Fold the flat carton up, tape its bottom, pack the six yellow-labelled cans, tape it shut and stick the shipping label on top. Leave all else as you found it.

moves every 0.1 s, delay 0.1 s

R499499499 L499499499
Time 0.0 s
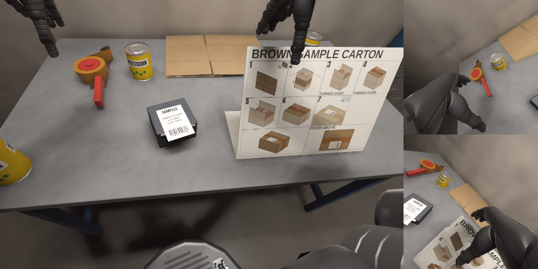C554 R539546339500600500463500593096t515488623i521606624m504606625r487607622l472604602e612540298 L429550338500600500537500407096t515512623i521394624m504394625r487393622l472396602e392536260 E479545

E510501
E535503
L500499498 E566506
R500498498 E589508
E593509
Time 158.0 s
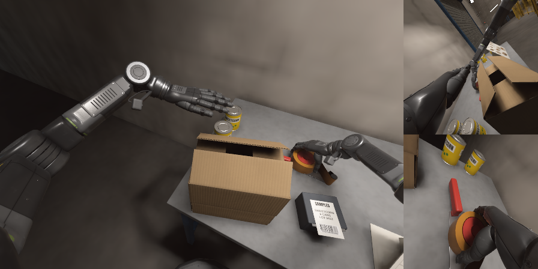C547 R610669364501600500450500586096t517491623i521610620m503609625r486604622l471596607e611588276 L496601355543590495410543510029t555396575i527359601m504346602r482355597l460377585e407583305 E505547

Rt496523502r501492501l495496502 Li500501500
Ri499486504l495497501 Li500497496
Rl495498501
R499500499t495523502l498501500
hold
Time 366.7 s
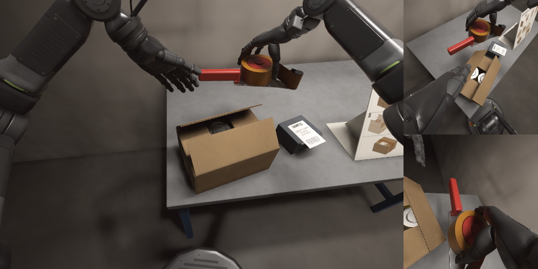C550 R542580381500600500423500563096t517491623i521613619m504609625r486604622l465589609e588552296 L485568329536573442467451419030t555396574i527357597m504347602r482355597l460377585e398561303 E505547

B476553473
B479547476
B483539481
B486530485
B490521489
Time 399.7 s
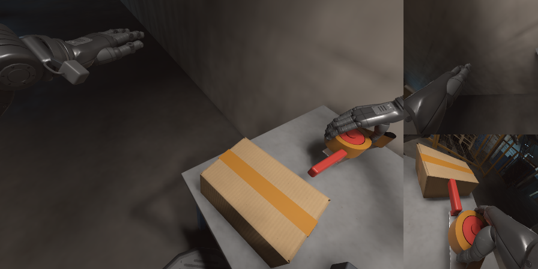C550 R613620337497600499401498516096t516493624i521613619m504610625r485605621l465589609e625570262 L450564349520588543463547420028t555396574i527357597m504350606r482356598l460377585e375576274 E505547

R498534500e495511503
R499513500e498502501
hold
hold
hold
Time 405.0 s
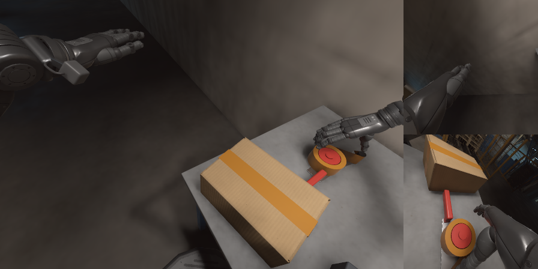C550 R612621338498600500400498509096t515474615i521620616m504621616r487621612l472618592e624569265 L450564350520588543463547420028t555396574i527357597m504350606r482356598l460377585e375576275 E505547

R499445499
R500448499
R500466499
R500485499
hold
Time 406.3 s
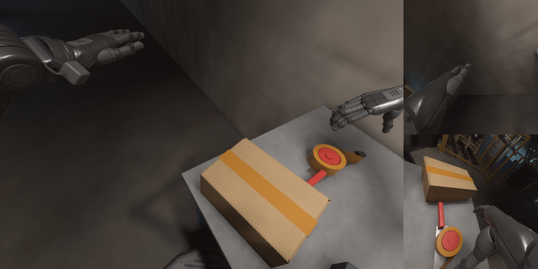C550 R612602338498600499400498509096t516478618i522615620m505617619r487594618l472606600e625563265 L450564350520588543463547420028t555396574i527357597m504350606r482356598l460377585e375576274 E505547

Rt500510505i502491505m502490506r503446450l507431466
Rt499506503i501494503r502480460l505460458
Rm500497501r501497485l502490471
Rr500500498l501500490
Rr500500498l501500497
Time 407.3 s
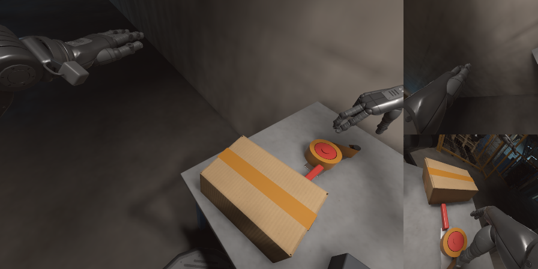C550 R612602337498600499400498509096t515488623i524606624m506606625r490540567l479539561e624563267 L449564349520588543463547420028t555396574i527357597m504350606r482356598l460377585e374576272 E505547

B488544438
B487550431
B486554425
B485557421
B485559418
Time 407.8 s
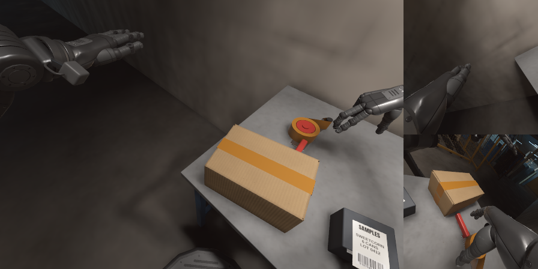C550 R612602338498600499400498509096t515488623i524606624m506606625r490540566l479539560e626563270 L449564350520588543463547420028t555396574i527357597m504350606r482356598l460377585e376576272 E505547

B485560418
B486559418
B486557421
B487553426
B488547434
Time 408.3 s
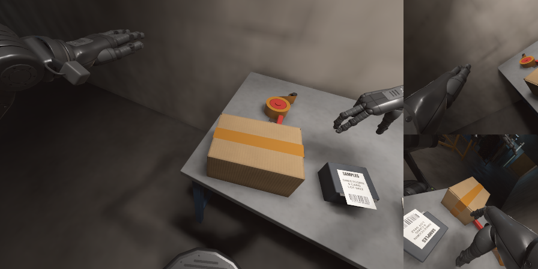C549 R613602338498600499400498509096t515488623i524606624m506606625r490540566l479539560e627563270 L450564350520588543463547420028t555396574i527357597m504350606r482356598l460377585e377576272 E505547

B489541442
B490535451
B492526463
B495517475
B497509488
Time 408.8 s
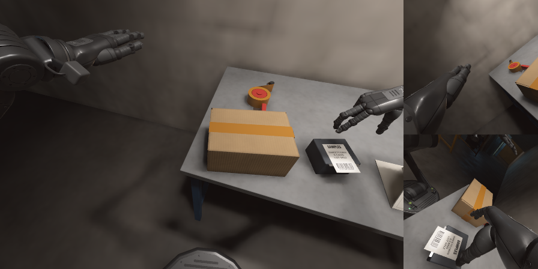C549 R613601338498600500400498509096t515488623i524606624m506606625r490540566l479539560e626563266 L450564350520588543463547420028t555396574i527357597m504350606r482356598l460377585e376576275 E505547

hold
hold
hold
Lm500501500
Lm500497496
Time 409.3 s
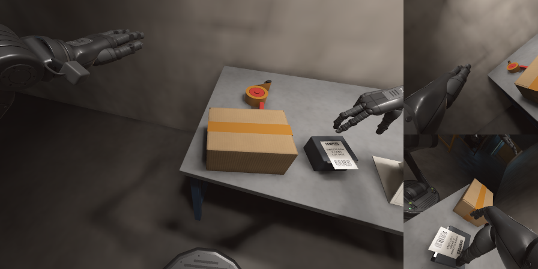C550 R612602338498600499400498509096t515488623i524606624m506606625r490540566l479539560e624563265 L449564350520588543463547420028t555396574i527357597m504350607r482356598l460377585e375576274 E505547

hold
hold
hold
R492500513500511496500t500504501i500496501m500495500
R485502527501522492500t500509501i500491501m500490500
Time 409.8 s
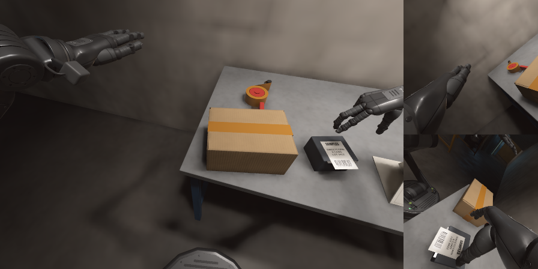C550 R612602338498600499400498509096t515488623i524606624m506606625r490540566l479539560e625563265 L450564350520588543463547420028t555396574i527357597m504350607r482356598l460377585e375576274 E505547

R479506535503529491500t500511501i500488501m500487500
R480512535505530492500t500512500i500488500m500487500
R482516533507530495500t500512500i500489500m500487500
R484517530510529498500t500513500i500489500m500488500
R487514526513529501500t500514500i500489500m500488500
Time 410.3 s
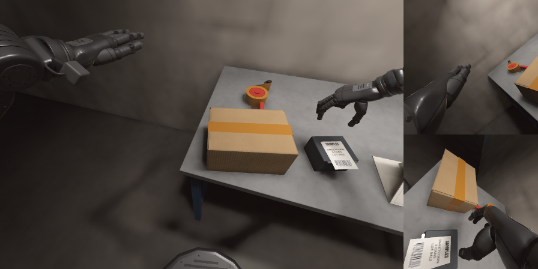C550 R604608356511599504419506558064t515507624i524586626m506585625r490540566l479539560e624566266 L450564350520588543463547420028t555396574i527357597m504350606r482356598l460377585e375576274 E505547

R489513523514528503500t500513500i500489500m500488500e506506486
R493510519515527505500t500511500i500488500m500489500
R496508516517527506500t500508500i500495500m500495500
R500505511518526508500t500502500i500495500m500496500
R504502507519524509500t500502500
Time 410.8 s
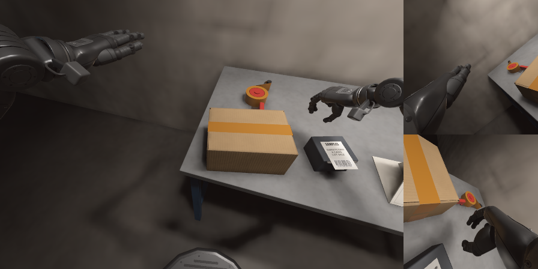C550 R600613366509597524454482587035t515522624i524573626m506572625r490540566l479539560e627569259 L450564350520588543463547420028t555396574i527357597m504350606r482356598l460377585e375576274 E505547

R508500502520523510500t500502499i500496499m500497499l500500499
R509498497520521511500t500501500i500499500m500499500e506518473
R512497492520519511500t500501500e503526469
R515495488520518510500m500501501
R518494483520516508500
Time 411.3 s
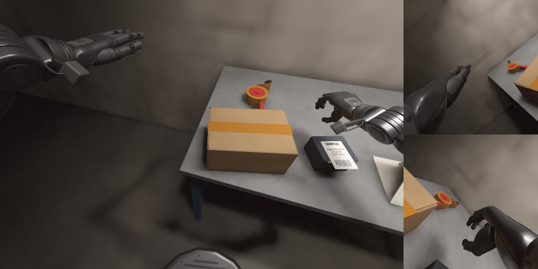C550 R604612366506587549487452587032t515523624i524571626m506570625r490540566l478539559e629575249 L450564350520588543463547420028t555396574i527357597m504350606r482356598l460377585e375576275 E505547

R518494478520514508500
R519494474519512507500
R519494469519510506500
R519494465518509504500
R519495461518508504500
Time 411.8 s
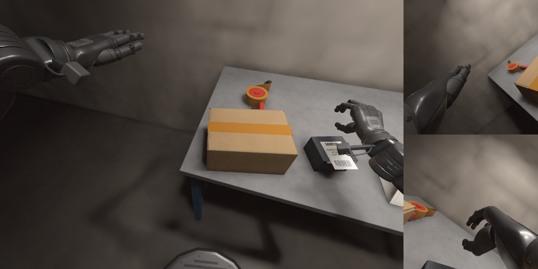C549 R613609356508568573511426567032t515523624i524571626m506570625r490540566l478539559e626592230 L450564350520588543463547420028t555396574i527357597m504350606r482356598l460377585e375576275 E505547

R518496451518506503500
R517500439518503501500
R512507431515500498500
R506514430511497496500
R499522433506493496500
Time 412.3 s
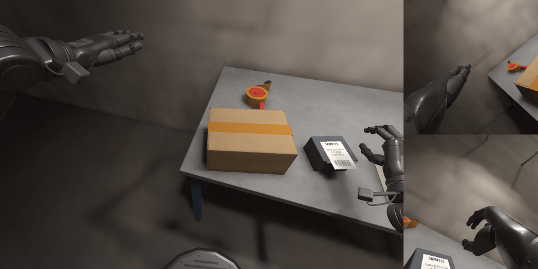C549 R620609326509544589513411543032t515523624i524571626m506570625r490540566l478539559e595619198 L450564350520588543463547420028t555396574i527357597m504350606r482356598l460377585e375576275 E505547

R495527437503491495500e450507460
R492531439501490495500e458500463
R491531443500490495500e466495468
R493522461499493497500e481494479
R498510483
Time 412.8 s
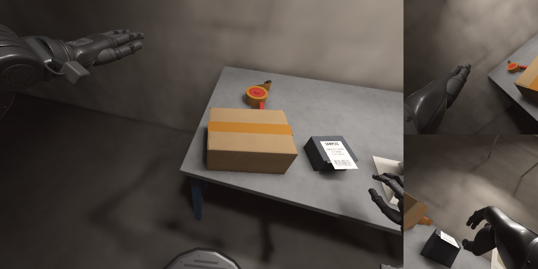C549 R616620299500542591500409542032t515523624i524571626m506570625r490540566l478539559e579619183 L450564350520588543463547420028t555396574i527357597m504350606r482356598l460377585e375576275 E505547

R500502498500499500500
hold
hold
R501510512
R501520523
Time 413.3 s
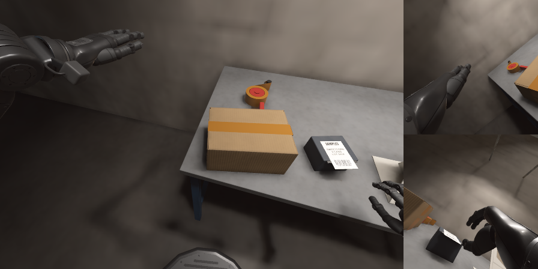C549 R616622297498542591499409542032t515523624i524571626m506570625r490540566l478539559e577618181 L450564350520588543463547420028t555396574i527357597m504350606r482356598l460377585e375576275 E505547

R500525532
R500523531
R500517527
R500511524
R500505521
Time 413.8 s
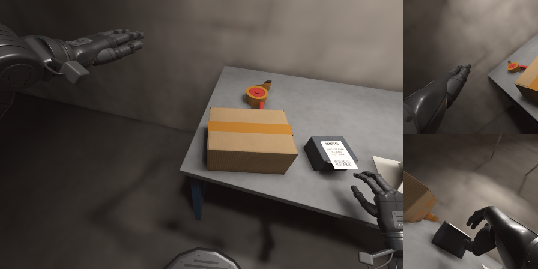C549 R616632312498542591499409542032t515523624i524571626m506570625r490540566l478539559e579625194 L450564350520588543463547420028t555396574i527357597m504350606r482356598l460377585e375576275 E505547

R500502519
R500501518
R500500518
R499500518
R500500516
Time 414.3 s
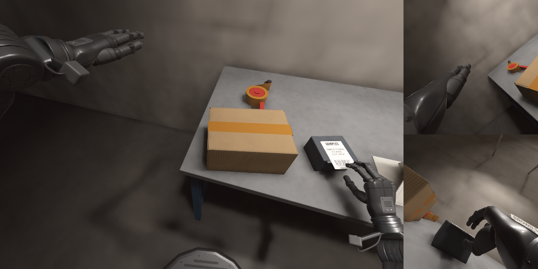C549 R616633320498542591499409542032t515523624i524571626m506570625r490540566l478539559e581627200 L450564350520588543463547420028t555396574i527357597m504350606r482356598l460377585e375576275 E505547

R500500511
hold
hold
R500499500500499500500
hold
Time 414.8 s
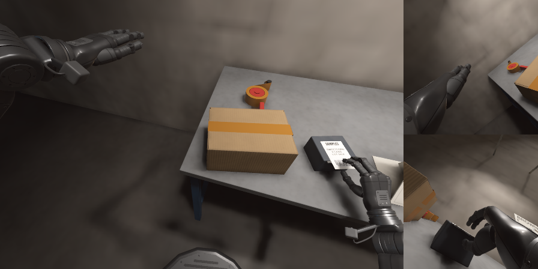C549 R615633323498542591499409542032t515523624i524571626m506570625r490540566l478539559e582627204 L450564350520588543463547420028t555396574i527357597m504350606r482356598l460377585e375576275 E505547

hold
R500500500
Lm500501500
Lm500497496
R501501501
hold
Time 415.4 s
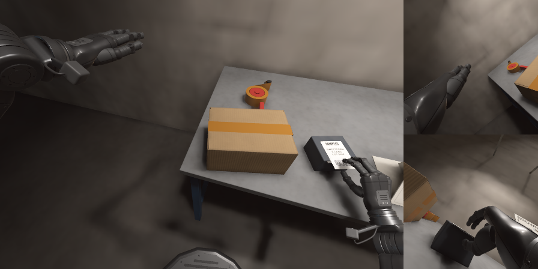C549 R615633323497542591499409542032t515523624i524571626m506570625r490540566l478539559e583627204 L450564350520588543463547420028t555396574i527357597m504351607r482356598l460377585e375576275 E505547

hold
hold
Rt500502500i500496500m500497500
Rt500505500i500494500m500495500
Ri500494500m500495500
Rt500504500i500494500m500495500
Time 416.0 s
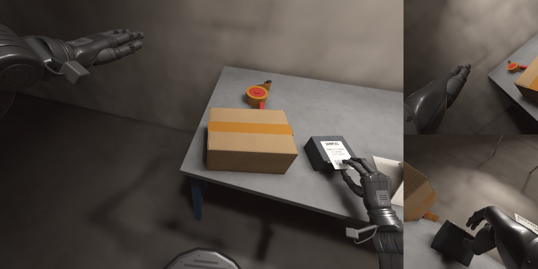C549 R616634323497542591499409542026t515526624i524566626m506567626r490540566l478539559e583627204 L450564350520588543463547420028t555396574i527357597m504350606r482356598l460377585e375576275 E505547

Rt500504500i500494500m500495500
Rt500504500i500494500m500495500
Rt500504500i500494500m500494500
Rt500504500i500494500m500494500
Rt500504500i500494500m500494500
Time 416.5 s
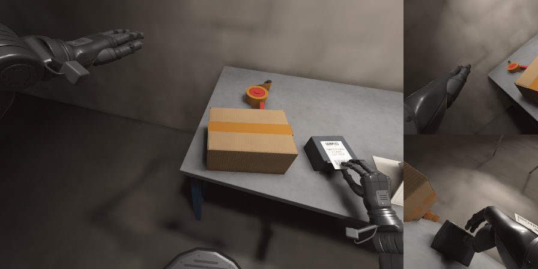C549 R616634323497542591499409542010t515533624i524557626m506558626r490540566l478539559e583627204 L450564350520588543463547420028t555396574i527357597m504350606r482356598l460377585e375576275 E505547

Rt500504500i500493499m500494499
Rt500504500i500498499m500494499
Rt500504500m500498500
Rt500505500m500501500
Rt499505500m500501500
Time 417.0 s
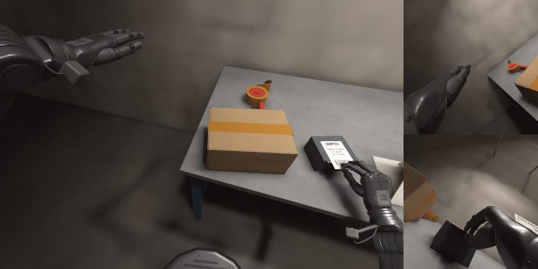C549 R616633323497542591499409542001t516538625i524554625m506554626r490540566l478539559e583627204 L450564350520588543463547420028t555396574i527357597m504350606r482356598l460377585e375576275 E505547

Rt500503499i499498500m500497499
Rt500507497i498495498m500493497r500500498l501501499
Rt501512495i498492497m499491496r500500497l501501497
Rt501514495
R501501499r500500497l501500497
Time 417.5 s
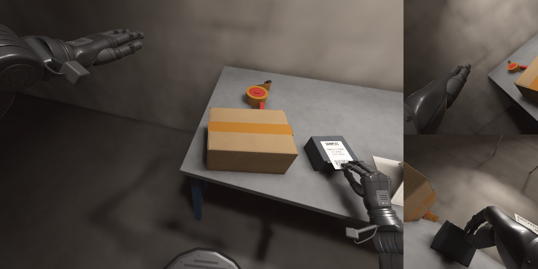C549 R616633324497542591499409542000t515539624i524553625m506554626r490541564l479540557e583627204 L450564350520588543463547420028t555396574i527357597m504350606r482356598l460377585e375576275 E505547

R501500494m500492496r500500497e495500496
R501500489t502512495l500500498
R501499484r500500497l500500498
R500498482t501511496i498492498m499491496l500500498
R500498483r500501497l500501498
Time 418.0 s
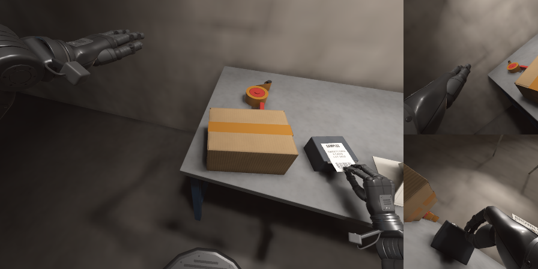C549 R616633319498542591499409542000t516541624i524552625m507553625r490540559l479540554e581627200 L450564350520588543463547420028t555396574i527357597m504350606r482356598l460377585e375576275 E505547

R500498486
R501499491
Rt501513495i498494497m500494497r500501498l500501498
hold
hold
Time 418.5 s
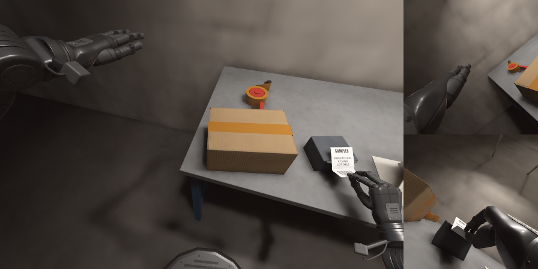C549 R616633315497542591499409542000t515541624i523552625m507551625r490542556l478541551e580626197 L450564350520588543463547420028t555396574i527357597m504350606r482356598l460377585e375576275 E505547

Rr499501499l500501500
hold
R500500502
hold
hold
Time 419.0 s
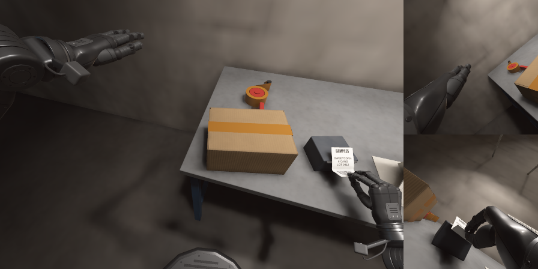C549 R616633315497542591499409542000t515541624i523552625m507551625r489543556l478542551e580626197 L450564350520588543463547420028t555396574i527357597m504350606r482356598l460377585e375576275 E505547

hold
R500494487
R501489474
R501485464
R501481465
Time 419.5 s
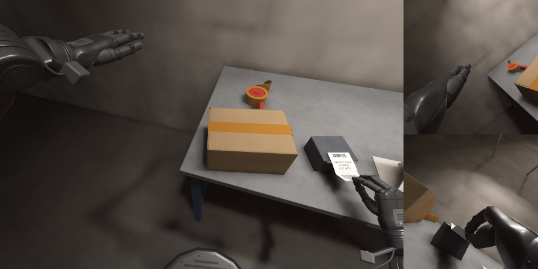C549 R616629307498542591499409542000t515541624i523552625m507551625r489543556l478542551e579623190 L450564350520588543463547420028t555396574i527357597m504350606r482356598l460377585e375576275 E505547

R500471470
R500460478
R500449487500500500500
R501443494t501511496e518477480
R501440497
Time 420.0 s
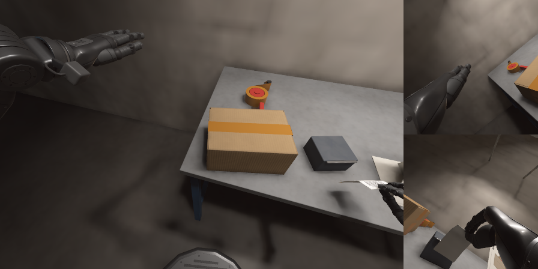C549 R616609297498543590499410543000t515541624i523552625m507551625r489543556l478542551e583612177 L450564350520588543463547420028t555396574i527357597m504350606r482356598l460377585e375576275 E505547

R501440497
R500440498
R500444498
R499463500
hold
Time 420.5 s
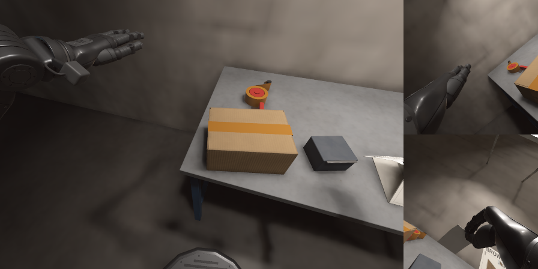C549 R616582295497543590498410543000t515541624i523552625m507551625r489543556l478542551e596597170 L450564350520588543463547420028t555396574i527357597m504350606r482356598l460377585e375576275 E505547

hold
R501500501 Lm500501500
Lm500497496
R490500507500494500500 L506503497498501501500
R471501520500483500500 L518508491495504503500
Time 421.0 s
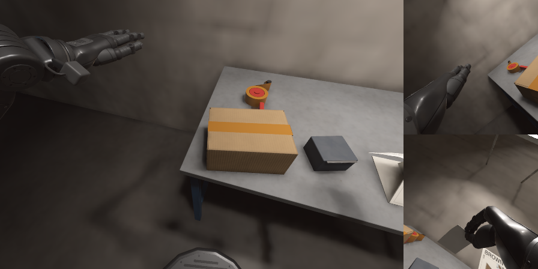C549 R615582296496542591498409542000t515541624i523552625m507551625r489543556l478542551e596597171 L450564349520589542462546420028t555396574i527357597m504351607r482356598l460377585e375576276 E505547

R455502532500473500500 L529513486493506505500
R450502536500469500500e540501543 L533515484492507506500
R449502536500468500500e540501549 L533515483491507506500
R448502536500469500500e539498556 L532514482491506506500
R449502535500470500500e537495562 L531513482491506506500
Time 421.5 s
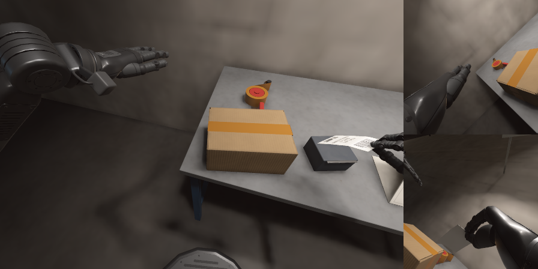C549 R590583311453542578478409536000t515541624i523552625m507551625r489543556l478542551e614597191 L465571341515595528450532419028t555396574i527357597m504350606r482356598l460377585e384578286 E505547

R451501534500471500500e532493565 L529513484492506505500
R454501532499472500500e525493568 L528513485492506505500
R457500530499475499500e516496566 L526512486493506505500
R460501528500477499500 L524511486494505504500
R461501527500477500500e491516566 L523511486494505504500
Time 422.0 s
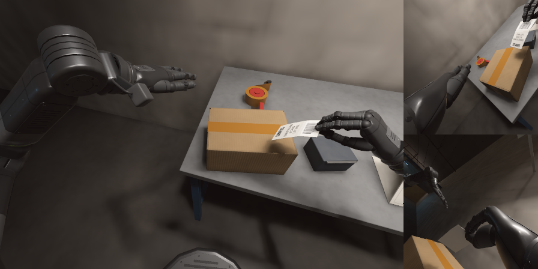C550 R567584325424543550464410523000t515541624i523552625m507551625r489543556l478542551e624595223 L478578332508599515440517421028t555396574i527357597m504350606r482356598l460377585e395578296 E505547

R457500530500476501500e477524574 L525511485493505504500
R452501533500474500500e468521581 L527512484492506505500
R448501536500471500500e462509588 L529514483492506505500
R450501533500472499500e459499582 L527512484493506505500
R466499521500482499500 L518508489495504503500
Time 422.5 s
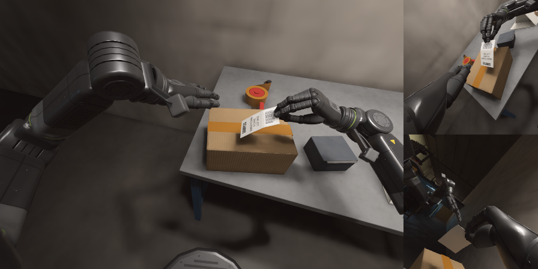C550 R544585339410542511459409505000t515541624i523552625m507551625r489543556l478542551e608602262 L492584324501600502432502426028t555396574i527357597m504350606r482356598l460377585e408579304 E505547

R485498507
L500499496
hold
R501498499t500511496
hold
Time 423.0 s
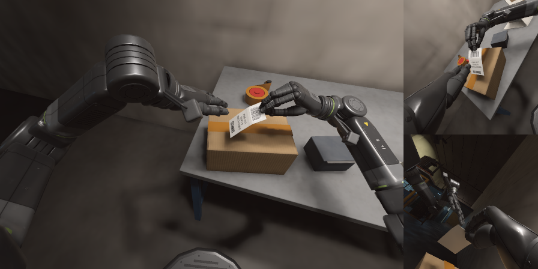C550 R540585340410542506458409503000t515541624i523552625m507551625r489543556l478542551e605602267 L493585323500600500431500427028t555396574i527357597m504350606r482356598l460377585e410579305 E505547

L499499501
R499498499 L499499501
hold
hold
hold
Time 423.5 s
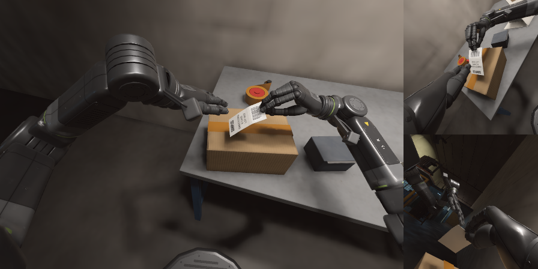C550 R540585341410542506458409503000t515541624i523552625m507551625r489543556l478542551e606602267 L493585323500600500431500427028t555396574i527357597m504350606r482356598l460377585e410579305 E505547

R504514499 L503518500501500499500
R509530500 L506535501503501497500
R510539500 L506534500
R508535499 L503517500
R508531498500500499500 L504509499501500499500
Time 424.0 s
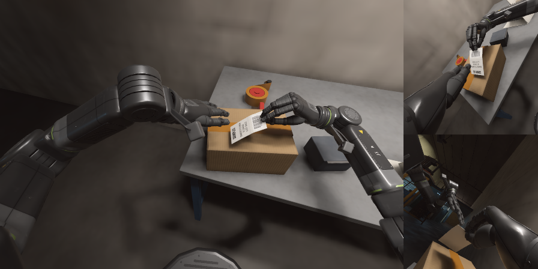C550 R544598341410542506458409503000t515541624i523552625m507551625r489543556l478542551e604604265 L496596324503600503431504428028t555396574i527357597m504350606r482356598l460377585e408586301 E505547

R509528498500500498500 L507513498501500499500
R509522499500500496500 L511518498502500498500
R508516499500500496500 L513521498502500498500
R507510499500500496500 L515523498502500498500
R505508498500500496500 L518521498502500498500
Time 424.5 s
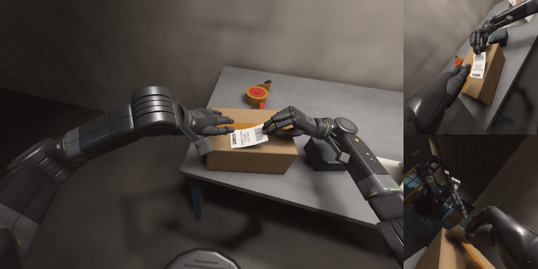C550 R548609340412546506454411503000t515541624i523552625m507551625r489543556l478542551e604605265 L501605324505600505431507428028t555396574i527357597m504350606r482356598l460377585e411592299 E505547

R504506499500500496500 L519520498502500498500
R504505499 L520521497502500498500
R502503499500500498500 L521521497503500498500
L522522497503500498500
L521521498502500498500
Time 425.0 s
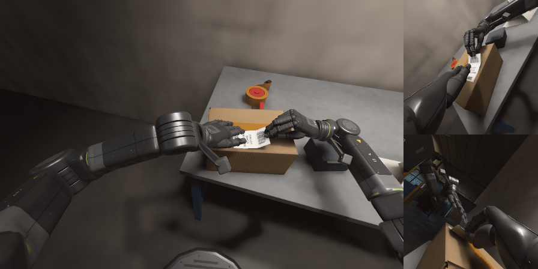C550 R550611340414550506450413503000t515541624i523552625m507551625r489543556l478542551e604604264 L512616323508599509431512429028t555396574i527357597m504350606r482356598l460377585e417599297 E505547

L519522498501500498500
L514519498501500498500
L509518498
L506515499
L505514498
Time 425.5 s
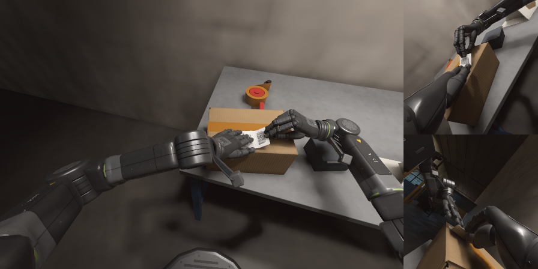C550 R550611340414550506450413503000t515541624i523552625m507551625r489543556l478542551e604604265 L519625323510599510431514429029t555396574i527357597m504348604r482356598l460377585e422605295 E505547

L502511498
L500507499m502499499
hold
Lm502500500
hold
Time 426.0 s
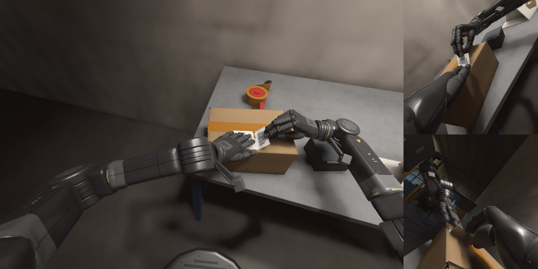C550 R550611340414550506450414503000t515541624i523552625m507551625r489543556l478542551e605604265 L520627323512599512432516429031t555396574i527356596m504344599r482355597l460377585e422606293 E505547

Lm502502501
Rt500508497i500496498m499495497 Li500501502m502502502
Rt500503499i500499499m500498499 Lm502503502r501501501
Rt500499500i500501500m500501500 Lm502502501
Rt500499500i500501500 Li499502502m502502500
